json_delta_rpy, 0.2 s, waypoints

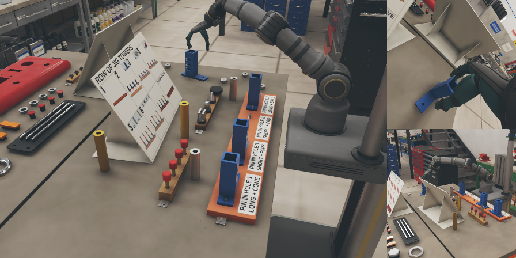R 580 -260 1031, -2 0 -100, 100 -8 -2, 66, tips 13 0 105, 18 78 105, 3 78 105. Base. Camera 218 1090 1521, 23 -81 -54, -96 -27 0

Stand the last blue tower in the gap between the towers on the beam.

{"arm": {"position": {"x": 33.0, "y": -25.0, "z": -5.4}, "rotation": {"roll": -0.2, "pitch": -1.0, "yaw": -11.5}, "thumb": {"thumb_x": 0.1, "thumb_y": 0.2, "thumb_z": 0.0}, "index": {"index_x": -0.1, "index_y": -0.1, "index_z": -0.2}, "middle": {"middle_x": 0.1, "middle_y": -0.3, "middle_z": 0.0}}, "base": {"forward": -0.2, "left": -0.3, "turn_left": 0.0}}
